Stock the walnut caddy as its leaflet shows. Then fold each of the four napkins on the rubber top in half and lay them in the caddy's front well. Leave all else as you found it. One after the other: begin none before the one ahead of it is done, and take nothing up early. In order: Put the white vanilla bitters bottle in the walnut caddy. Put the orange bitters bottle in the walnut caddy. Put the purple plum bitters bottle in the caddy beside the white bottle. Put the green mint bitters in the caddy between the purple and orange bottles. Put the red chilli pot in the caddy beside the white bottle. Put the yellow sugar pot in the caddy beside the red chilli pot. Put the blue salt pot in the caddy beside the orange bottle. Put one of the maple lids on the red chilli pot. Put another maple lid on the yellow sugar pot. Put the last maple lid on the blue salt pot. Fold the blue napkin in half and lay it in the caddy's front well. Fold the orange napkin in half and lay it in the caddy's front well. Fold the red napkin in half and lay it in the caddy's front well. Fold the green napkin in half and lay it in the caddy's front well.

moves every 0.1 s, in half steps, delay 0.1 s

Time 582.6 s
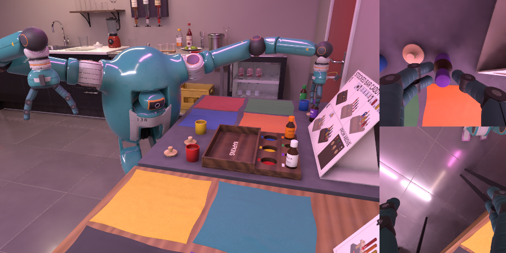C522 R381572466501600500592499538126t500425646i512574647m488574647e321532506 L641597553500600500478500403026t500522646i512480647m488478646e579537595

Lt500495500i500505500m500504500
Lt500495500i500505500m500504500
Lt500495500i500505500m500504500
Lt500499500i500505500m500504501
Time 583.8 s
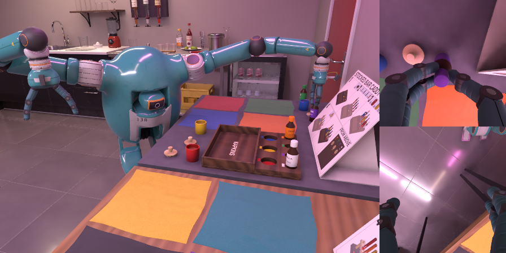C522 R381572466501600500592499538126t500425646i512574647m488574647e321532506 L641597553500600500478500403012t500515645i512486647m488487647e579537595

Li500510496
hold
Lt500488495
Li500510496
Lt500487495i500511496m500509496
hold
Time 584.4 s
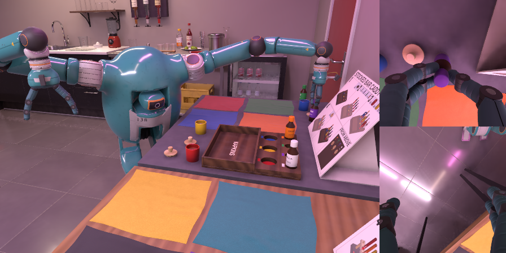C522 R381572466501600500592499538126t500425646i512574647m488574647e321532506 L641597553500600500478500403011t500515645i512487646m488487646e579537595

hold
L500498500t500486494m500510496
hold
Li500512495
hold
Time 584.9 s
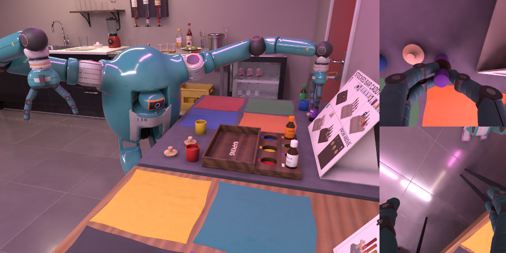C522 R381572466501600500592499538126t500425646i512574647m488574647e321532506 L641597553500600500478500403011t500515645i512487646m488488646e579537595

Lt500485494
L500496500t500485493i500513495m500511496
L496484502
L490470503
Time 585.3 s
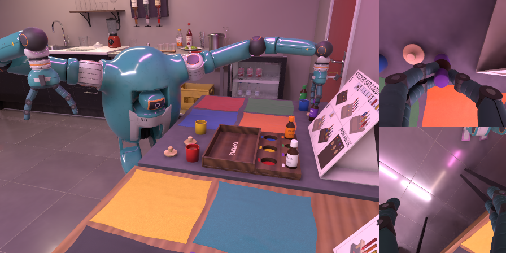C522 R381572466501600500592499538126t500425646i512574647m488574647e321532506 L641596553500600500478500403010t500515645i512487646m488488646e579537595

L478456502500502500500
L462448498500504500500
L443458490500508500500
L426474480500512500500e481480542
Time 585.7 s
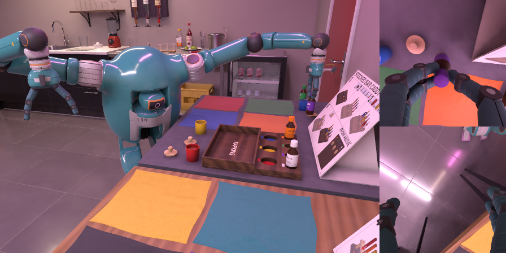C522 R381572466501600500593499538126t500425646i512574647m488574647e321532506 L635587553501600500476500403010t500514645i512487646m488488646e577533599

L418484475500514502500
L416486473500514502500
L419488471500514502500
L424490463500514502500
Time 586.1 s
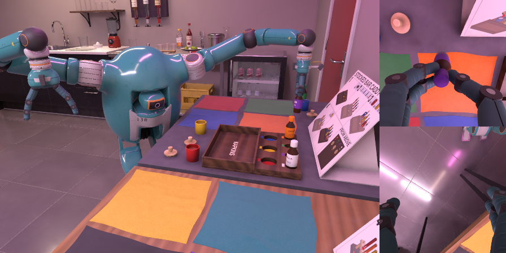C522 R381572466501600500593499538126t500425646i512574647m488574647e321532506 L617583548501600500465500406010t500514645i512487646m488488646e572529608

L431492452500516502500
L436494445500518500500
L441496437500518500500
L443498431500518502500
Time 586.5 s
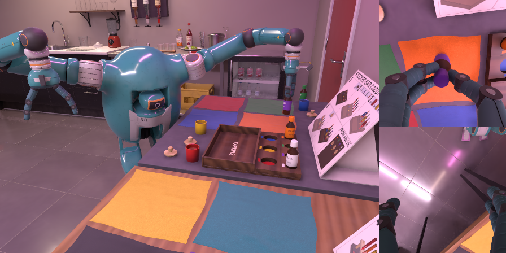C522 R381572466501600500592499538126t500425646i512574647m488574647e321532506 L602582538501600500454500411010t500514645i512487646m488488646e572528608

L446500428500518502500
L448500428500518500500
L445500430500518500500
L445498430500518502500
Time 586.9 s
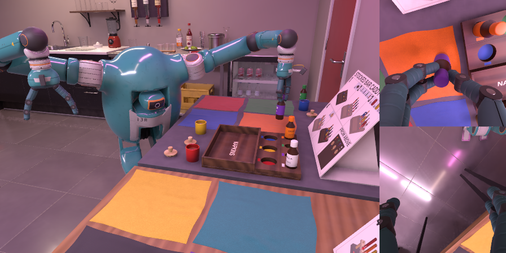C522 R381572466501600500592499538126t500425646i512574647m488574647e321532506 L590582523501600500443500418010t500514645i512487646m488488646e577532598

L447498430500520502500
L450500428500518500500e512518431
L458500425498518500500e506512424
L470500424498518500500t500485494i500514494
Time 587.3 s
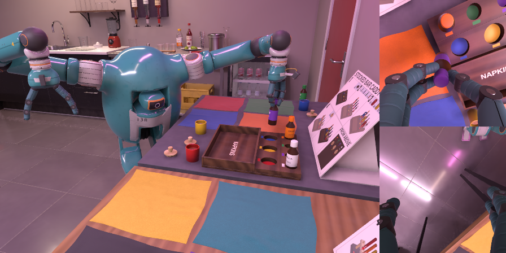C522 R381572466501600500592499538126t500425646i512574647m488574647e321532506 L578582507500600500432500427010t500514645i512487646m488488646e580536583

L483502420500516500500
L495504417500516500500
L503506414500516500500
L510506413500516500500
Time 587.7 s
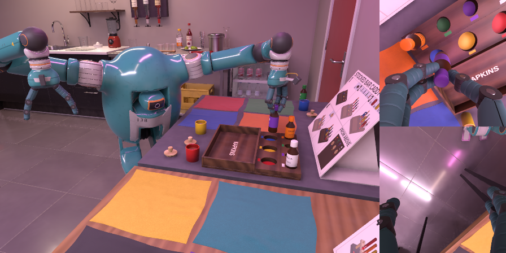C522 R381572466501600500593499538126t500425646i512574647m488574647e321532506 L575582490500600500423500436010t500515645i512487646m488488646e579540565

L511504417500516500500
L510504423498514500500
L509504439498510500500
L507502458498506498500
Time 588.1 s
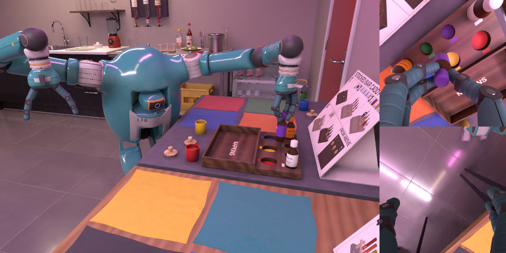C522 R381572466501600500593499538126t500425646i512574647m488574647e321532506 L577584472499600500417499445010t500515645i512487646m488488646e574543547

L504500480498504498500
hold
hold
hold
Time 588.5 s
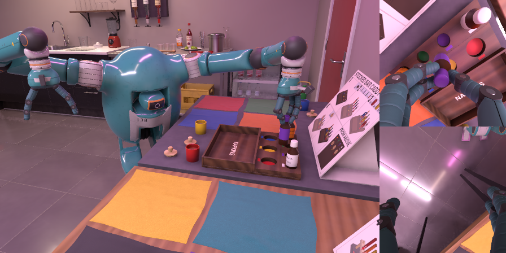C522 R381572466501600500592499538126t500425646i512574647m488574647e321532506 L578584468500600500415500447010t500515645i512487646m488488646e571543541

hold
L503502492
L508506485
L513510477
L515512471498500500500
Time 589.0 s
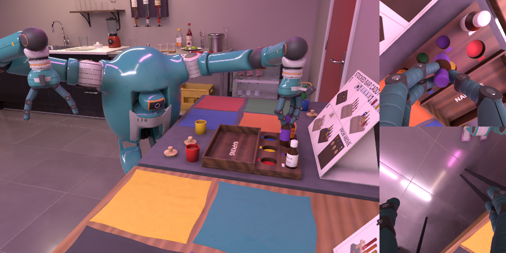C522 R381572466501600500592499538126t500425646i512574647m488574647e321532506 L578584467500600499415500447010t500515645i512487646m488488646e570543540

L515516471
L513520475498500500500
L508522485
L504518496
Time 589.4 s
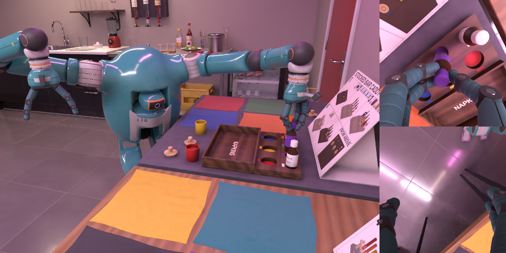C522 R381572466501600500593499538126t500425646i512574647m488574647e321532506 L581588461500600498415499447010t500515645i512487646m488488646e567545534

L500510500
hold
hold
hold
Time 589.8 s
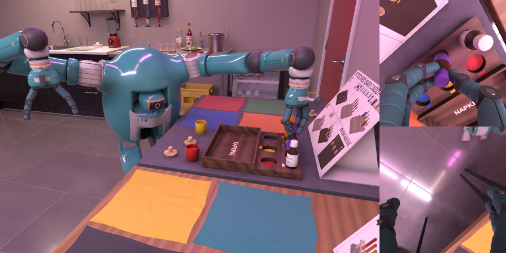C522 R381572466501600500592499538126t500425646i512574647m488574647e321532506 L582590460500600498415499447010t500515645i512487646m488488646e567546533

L500502500
L500506502
L500508502
L500510500
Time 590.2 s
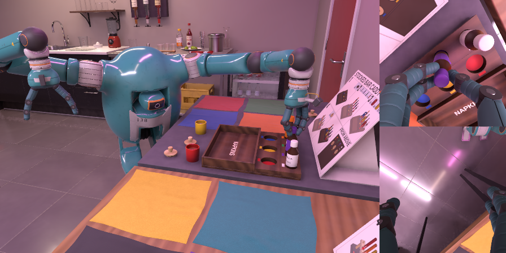C522 R381572466501600500592499538126t500425646i512574647m488574647e321532506 L582591460500600498415499447010t500515645i512487646m488488646e567546534

L500510500
L500510500
L500508500
L500508500
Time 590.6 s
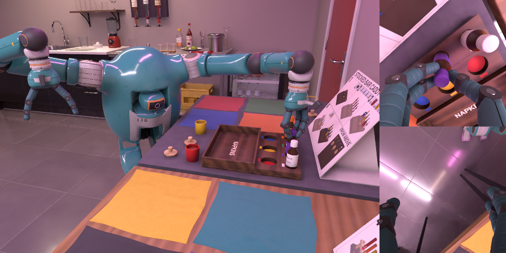C522 R381572466501600500592499538126t500425646i512574647m488574647e321532506 L582594460500600498415499447010t500515645i512487646m488488646e568547534

L500510500
L500510500
L500510500
L500500500
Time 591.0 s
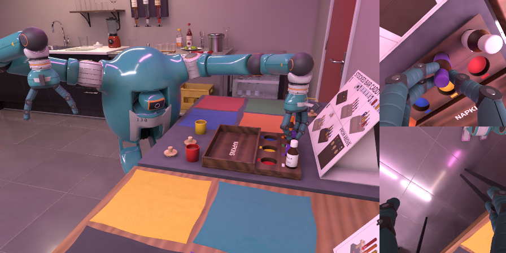C522 R381572466501600500592499538126t500425646i512574647m488574647e321532506 L582595460500600498415499447010t500515645i512487646m488488646e568548534

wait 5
Lt500492497i500508497m500505498
Lt500501500i500501500m500501500
Lt500502500i500499500m500498500
Lt500503500i500497500m500497500
